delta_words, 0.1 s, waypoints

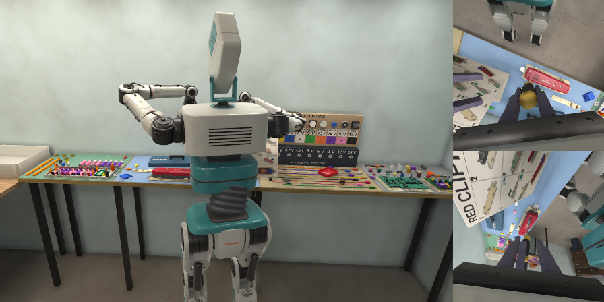R -67 458 1464, -66 73 -16, 24 0 -97, 44. L -178 490 1443, 0 100 0, -87 -1 -49, 35. Base. Camera 712, 1 35 94, 100 -2 0

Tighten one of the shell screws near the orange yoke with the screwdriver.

R down 1 away 1 tipaway 0 L up 3 ccw 3 close 34
